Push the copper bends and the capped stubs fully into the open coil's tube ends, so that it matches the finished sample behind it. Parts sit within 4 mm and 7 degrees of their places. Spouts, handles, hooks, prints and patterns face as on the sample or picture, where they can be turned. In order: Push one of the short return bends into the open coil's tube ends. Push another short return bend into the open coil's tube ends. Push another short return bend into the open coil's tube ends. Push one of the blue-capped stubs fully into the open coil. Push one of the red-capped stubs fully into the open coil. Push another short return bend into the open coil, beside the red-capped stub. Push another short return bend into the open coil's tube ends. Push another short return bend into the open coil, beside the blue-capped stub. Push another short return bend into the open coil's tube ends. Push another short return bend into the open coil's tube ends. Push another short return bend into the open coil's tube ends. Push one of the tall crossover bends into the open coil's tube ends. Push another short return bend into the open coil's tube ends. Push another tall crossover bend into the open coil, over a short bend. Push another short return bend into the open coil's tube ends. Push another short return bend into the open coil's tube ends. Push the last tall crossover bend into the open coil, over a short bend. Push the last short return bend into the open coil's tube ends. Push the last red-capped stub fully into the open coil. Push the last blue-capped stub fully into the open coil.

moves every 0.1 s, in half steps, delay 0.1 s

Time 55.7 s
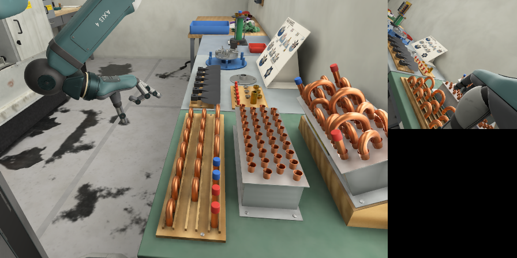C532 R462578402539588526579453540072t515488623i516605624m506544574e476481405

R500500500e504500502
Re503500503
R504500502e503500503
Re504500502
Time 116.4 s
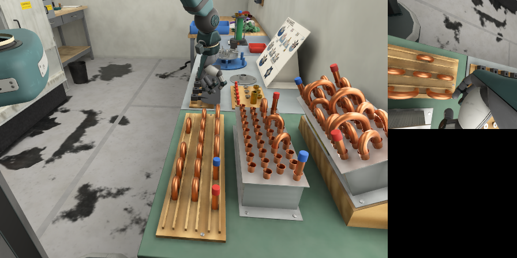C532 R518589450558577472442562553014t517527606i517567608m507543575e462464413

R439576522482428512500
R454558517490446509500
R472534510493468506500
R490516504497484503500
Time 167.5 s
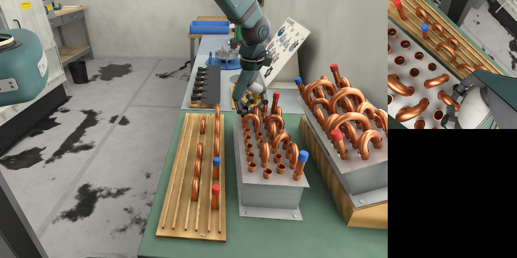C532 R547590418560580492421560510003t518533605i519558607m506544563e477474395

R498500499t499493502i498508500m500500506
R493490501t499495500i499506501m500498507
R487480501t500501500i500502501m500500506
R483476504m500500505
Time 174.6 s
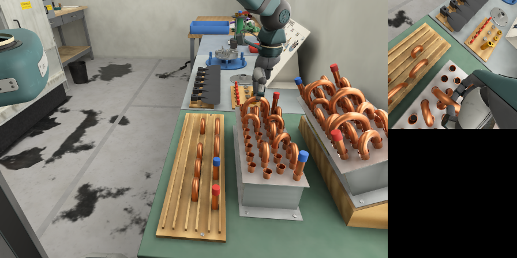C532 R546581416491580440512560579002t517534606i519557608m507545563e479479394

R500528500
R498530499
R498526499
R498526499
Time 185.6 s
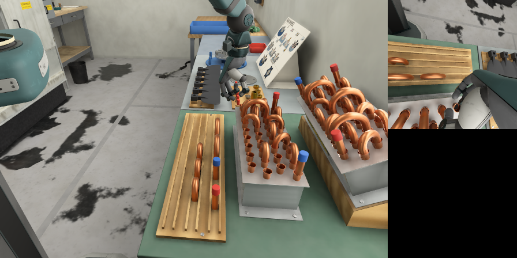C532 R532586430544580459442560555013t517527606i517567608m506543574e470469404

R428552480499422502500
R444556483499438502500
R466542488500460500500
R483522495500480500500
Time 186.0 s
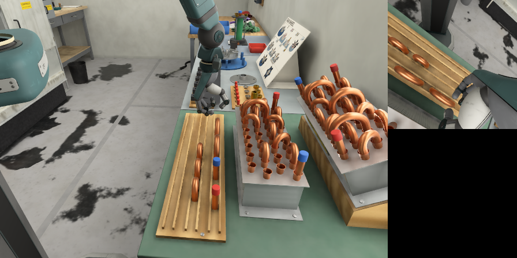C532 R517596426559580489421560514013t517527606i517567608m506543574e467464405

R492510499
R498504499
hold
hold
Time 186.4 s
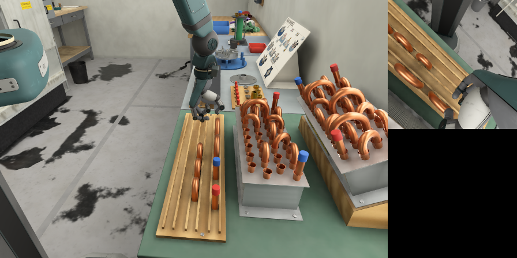C532 R515599426560580495421560507014t517527606i517567608m506543574e467465405

hold
R503504499
R507510499
R515520500
R520524500t500505500i500495500
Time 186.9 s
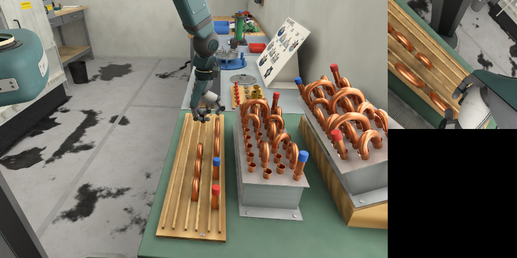C532 R515600426560580495420560507014t517527606i517567608m506543574e468466405

R516522498
R510512498
R504506500i500495500
Rt500501500i500495500
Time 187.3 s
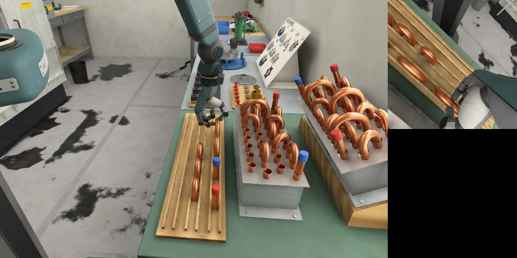C532 R519605426560580494420560507007t517531606i518563608m506543574e470471405

R500500500t500502500i500495500
Rt500501500i500499500
Rt501506497i501494496m500500499
Rt502513492i503487491m500500497
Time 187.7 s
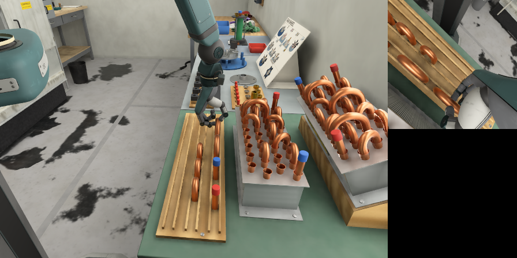C532 R519605426560580495420560507004t517532607i518559608m506543574e470471405

Rt502518489i504482488
Rm500500497
Rt502518490i503482489m500500497
Rm500500497
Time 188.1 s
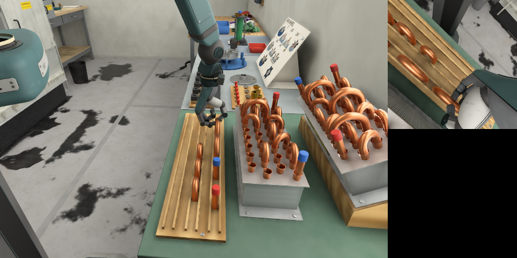C532 R519605426560580495421560507001t518535605i519558607m506543571e470471405

Rm500500497
R500492500m500500497
R500482500
R502456494500504500500i504481488m500500497
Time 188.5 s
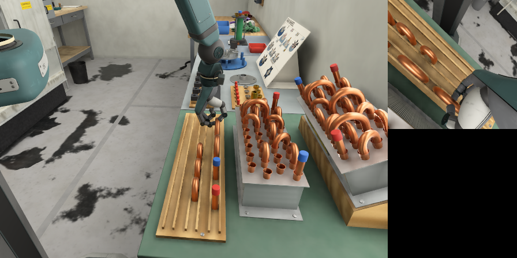C532 R519604426560580495421560507001t518535605i519558607m506543567e470471405

R504430484500512500500
R514408462500530500500
R526398439499550502500m500501498
R540394417499570502500
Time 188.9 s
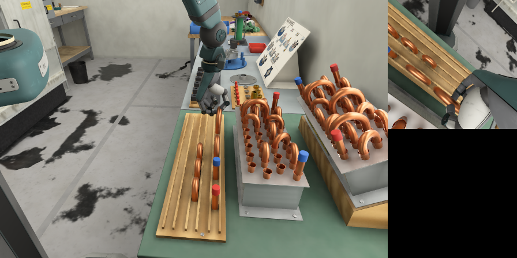C532 R520590421559580488422560516001t518535606i518558608m506543564e467460400

R546398402500584500500
R547420394500588500500
R549446390500590500500
R553478390500590500500
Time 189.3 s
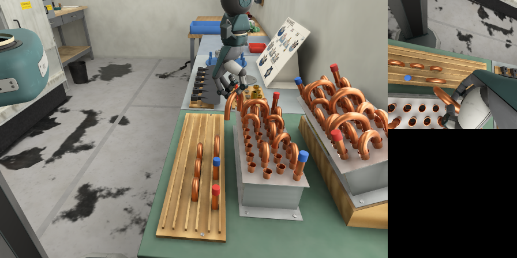C532 R529569400542580457444560557002t518535606i518558608m506544563e466449386

R552508392500588500500
R545538404500578500500
R536552420500562500500
R524550447500540500500
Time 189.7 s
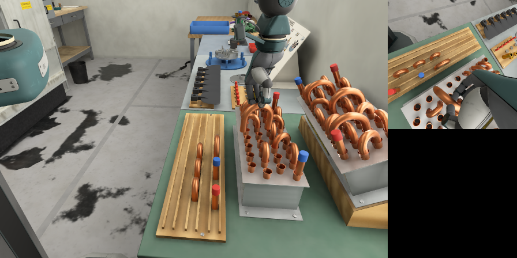C532 R539570376507580440490560579002t518535606i518558608m506544563e473455374

R514538473501522498500
R504520491
R498506499500502500500
R499500502500500500500
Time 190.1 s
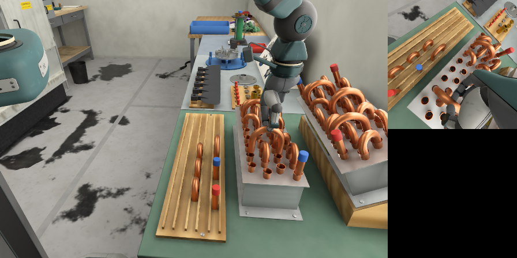C532 R542578368495580440507560580002t518535606i518558608m506544563e478462370

hold
R500500500
hold
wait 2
R500504500500502500500
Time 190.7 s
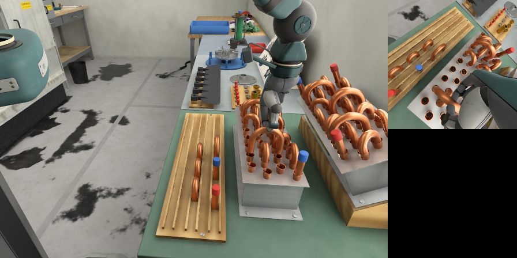C532 R542578368495580440507560580002t518535606i518558608m506544563e478462370

R501508498
R501512498500502500500
R501512498500502500500
R500512500
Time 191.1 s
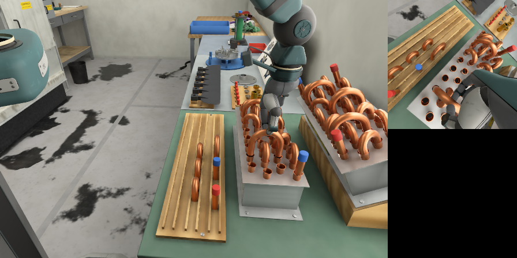C532 R542580368494580440508560579002t518535606i518558608m506544563e479464370

R500508500
R500506500
R500504500
hold
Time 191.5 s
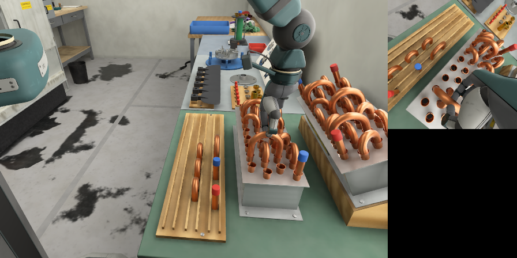C532 R542581368494580440509560579002t518534605i518558607m506544563e479465370

hold
R500504500
R500506500
R499514502
R499522502
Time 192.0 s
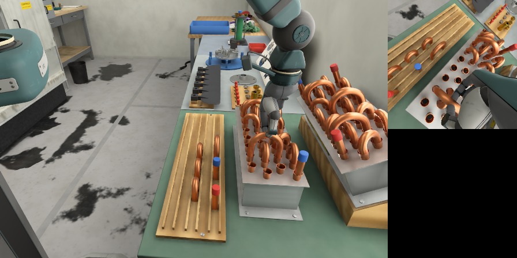C532 R542582368494580440509560579002t518534605i518557607m506544563e479465370

R497526501
R498528499
R498526499
R498526499
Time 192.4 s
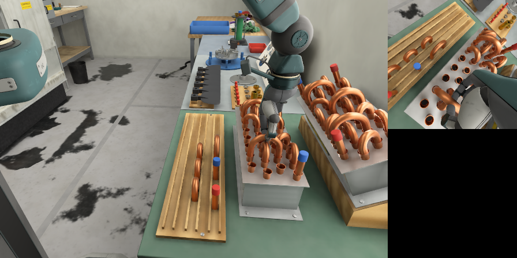C532 R542584368494580440509560579002t518534604i519557606m506544563e480467370

hold
R498526499
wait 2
R498520499t501509496i502491496
R498514499t500500501i500499500
R500508500t500498500i500502500
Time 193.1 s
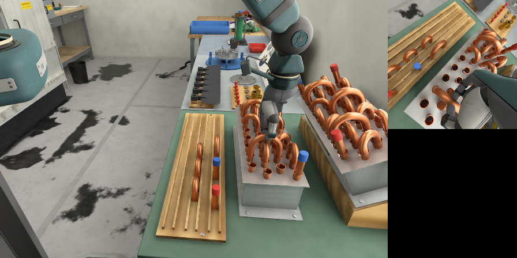C532 R542584368494580440509560579002t519534604i519557606m506544563e480467370

R498504499t499496500i499503500
R498502499t499496500i499503500
R499498502i499502500
R501490507t500498500
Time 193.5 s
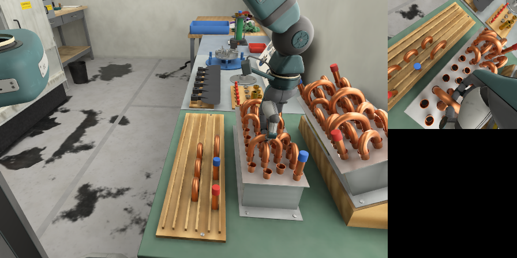C532 R542584368494580440508560579008t518530605i518560607m506544563e480467370

R501482513t500501500i500503500m500500502
R501478518t500501501m500500506
R497478516500496500500t500500501i500503501
R486486513500484500500m500500506
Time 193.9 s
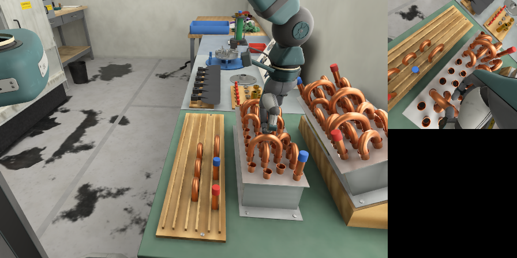C532 R542580371494580440508560579009t518530605i518563607m506544566e479465371

R469496511500470500500t499497501i499503501m500500505
R443500513500448500500m500499505
R422504515500426500500
R410516518500414500500i500501500m500500502
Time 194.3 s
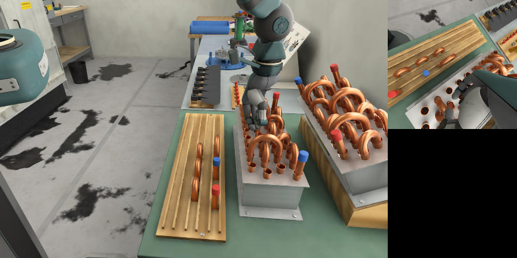C532 R534579374513580441484560578013t517527606i517566608m506543573e475458374

R406532517500408500500
R405558514499406502500
R406578512499408502500
R412584513499412502500
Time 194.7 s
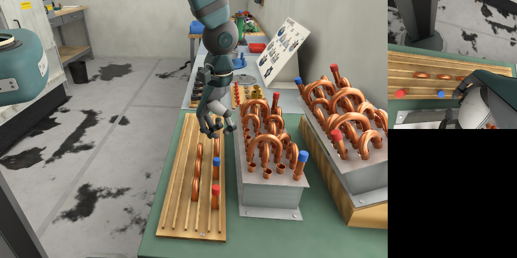C532 R514589378548580463437560549014t517527606i517567608m506544574e470451377

R422580510499420502500
R442562508500440500500
R464538504500462500500
R482518501500482500500
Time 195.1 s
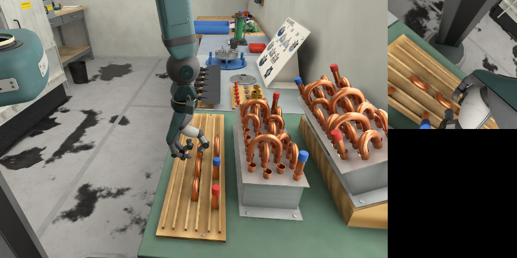C532 R500604381560580492421560511014t517527606i517567608m506544574e474458381

R493506501500494500500
hold
hold
R503500499
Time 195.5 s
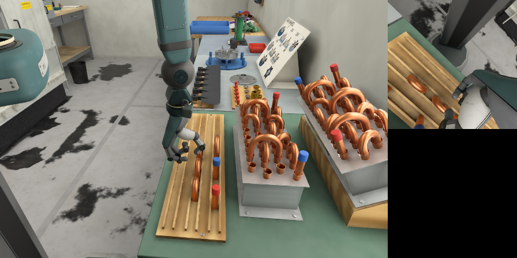C532 R498605382560580495421560507014t517527606i517567608m506544574e474459382

hold
hold
hold
R502504501
R506510500
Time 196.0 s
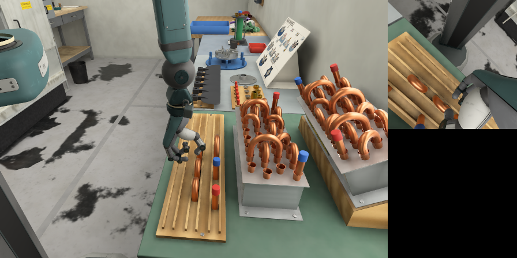C532 R498605382560580495421560507014t517527606i517567608m506544574e474459382

R513520499
R519526497t501505500i501495500
R517522496
R510514498i500495500
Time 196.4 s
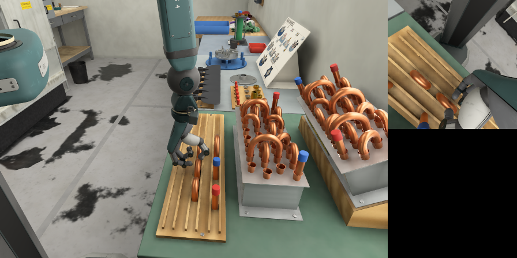C532 R502610381560580495420560507011t517529606i518565608m506544574e477463382

Ri500495500
Rt500502500i500495500
Ri501495500
R502500501t500499500i500499500
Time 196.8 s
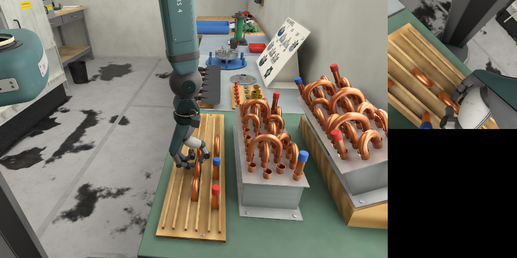C532 R502611381560580495421560507005t518532607i518559608m506544574e478465382

Rt500506497i501493496m500500498
Rt502514492i503487491m500500497
Rt502519489i504483488m500500497
Rm500500497
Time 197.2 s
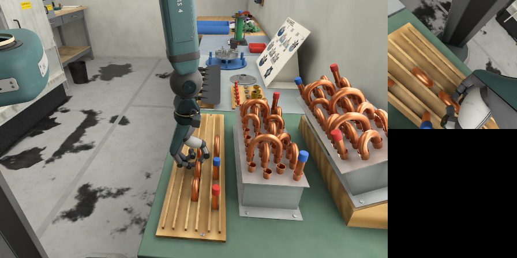C532 R502611381560580495421560507002t518533605i518557607m506544572e478465382

Rt502519490i504482489m500500497
Rm500500497
Rm500500497
R500492500m500500497
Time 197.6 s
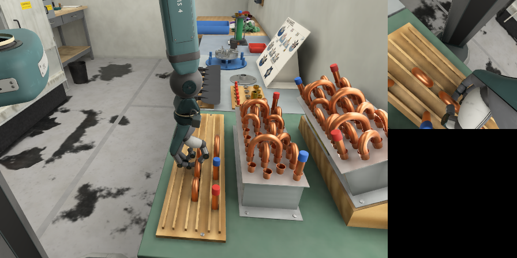C532 R502611381560580495421560507002t518534606i518558607m506544568e478465382

R500482500
R504456500500504500500m500500497
R515430500500514500500
R540412502500534500500
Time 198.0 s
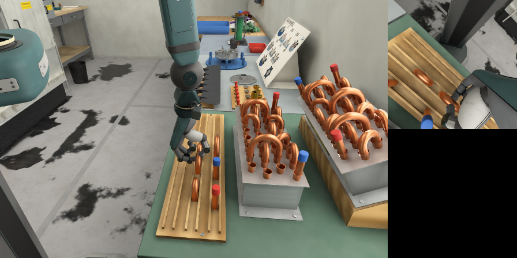C532 R503604381560580493421560509001t518534606i518558608m506544565e475461381

R568404505500554500500m500501498
R594418505499572502500
R609442505499584502500
R613468505500586500500
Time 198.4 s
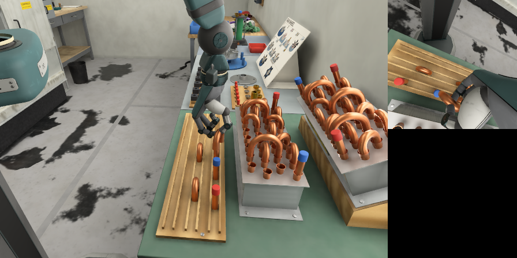C532 R519586381551580468432560543002t518535606i518558608m506545563e469450379

R602488504501580498500
R575502502501560498500
R548508501501538498500
R522508500501518498500
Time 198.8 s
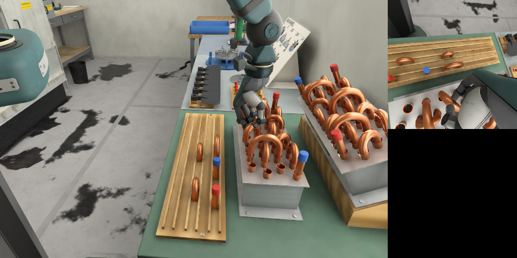C532 R538583381527580447463560571002t518535606i518558608m506545563e476460378

R506504500
R500502500
hold
hold
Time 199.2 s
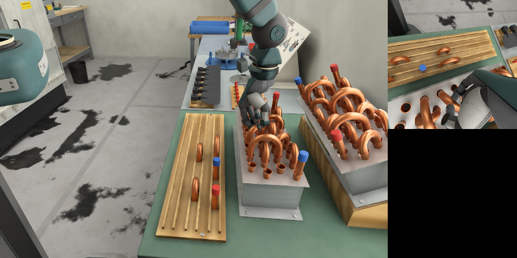C532 R539584381525580445467560572002t518535606i518558608m506545563e477463378

R500500500500500500500
R501502498
R501508498
R500512500500502500500
R500512500
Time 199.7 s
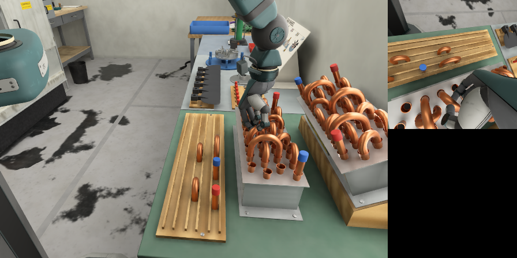C532 R539586381525580445467560573002t518535606i518558608m506545563e478463378

R500512500
R500510500
hold
hold
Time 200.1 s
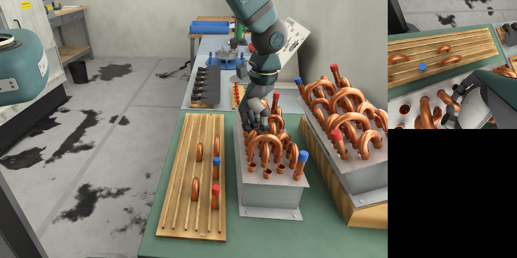C532 R539587381525580445467560573002t518534606i518557607m506545563e478465378

hold
R500506500
R498508499
R498516499
R498524499
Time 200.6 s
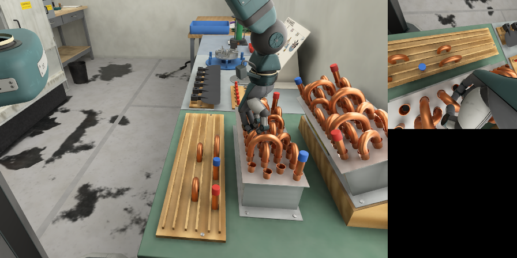C532 R539588381525580445467560573002t518534605i519557607m506545563e478465378

R498528499
R498530499
R498526499
R498528499
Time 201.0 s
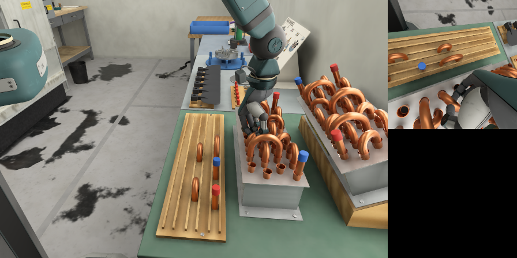C532 R539590381525580445468560573002t518534604i519556606m506545563e479467378

hold
hold
R498520499t501514494i503487493
R498514499t500505498i501495498
R500510500t500499500i500501500
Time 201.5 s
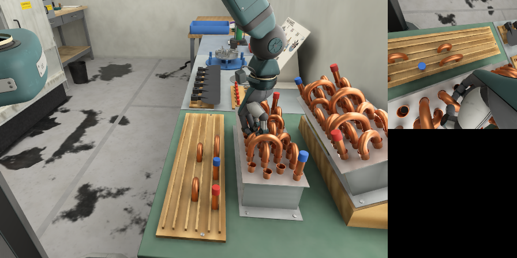C532 R539590381525580445468560573002t519534604i519556606m506545563e479467378

R501504498t500496500i500502500
R500504500t499494500i499504500
R499500502t499493501i499508500m500499505
R495490507t499494502i499507501m500499506
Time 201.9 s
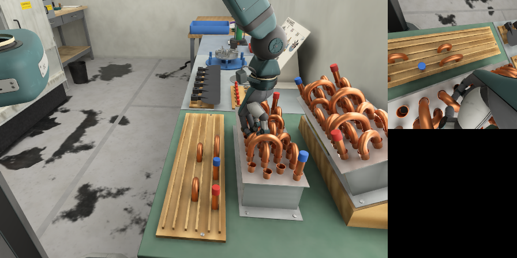C532 R539590381525580445467560573009t518529605i518560606m506545563e479467378

R493482512t499498502m500500507
R491478516t500502501m500500506
R489478515500496500500t500503500m500500505
R479486515500484500500
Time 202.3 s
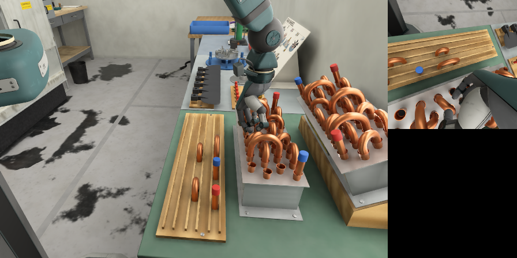C532 R538587384525580445467560573014t518526607i517566607m506544571e478464379

R460498518500470500500t499500500i500501500m500500502
R430512527499448502500
R407524535499430502500t500499500
R392546539500418500500
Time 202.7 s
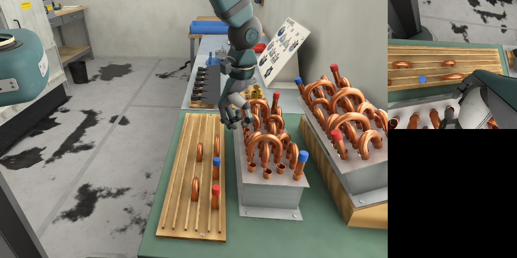C532 R527587389540580455446560559013t517527606i517567607m506544574e474458382

R388566539500414500500
R401572534500422500500
R421566527500436500500
R449544518499460502500
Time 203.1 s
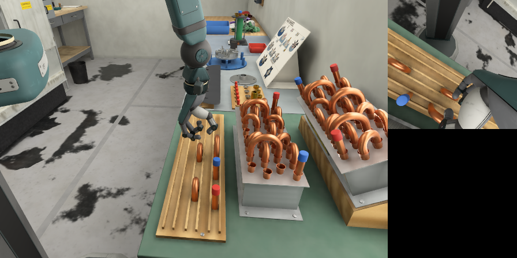C532 R505601398559580486423560519014t517527606i517567607m506544574e470457391

R475522509499480502500
R490510502
R498504499500498500500
hold
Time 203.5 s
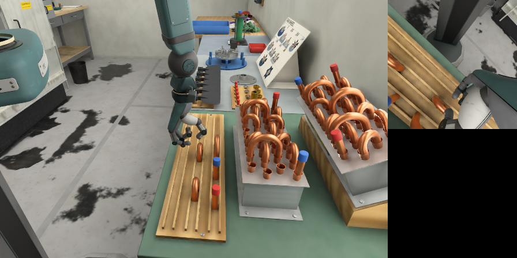C532 R500606400560580495420560507014t517527606i517567607m506544574e471461395

hold
R504502500
R509508499
R515518500
R520526500t500505500i500495500
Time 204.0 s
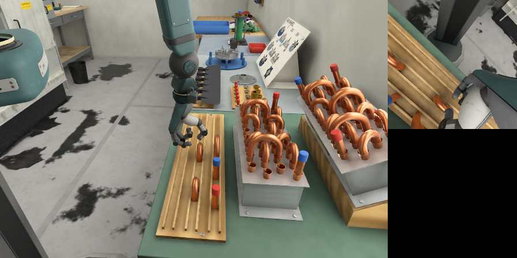C532 R501606400560580495420560507014t517527606i517567607m506544574e471462395

R516522498
R510512498
R504504500i500495500
Rt500501500
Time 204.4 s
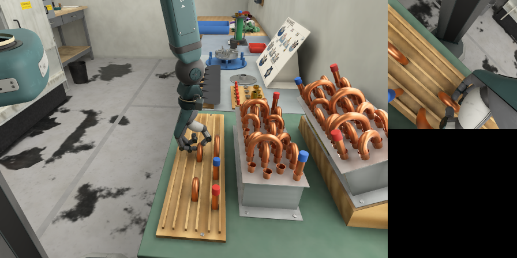C532 R504611400560580495420560507007t517531606i518563608m506544574e474467395

Rt500502500i500495500
Ri500499500
Rt501506497i501494497m500500499
Rt502513493i503487492m500500497
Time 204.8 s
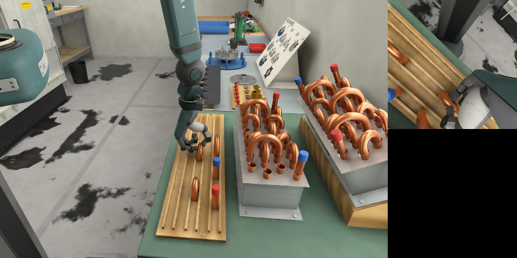C532 R504611400560580495420560507005t517532607i518559608m506544574e474467395

Rt502518489i504482488
Rt502517490m500500497
Rt502518490i502481489m500500497
Rm500500497
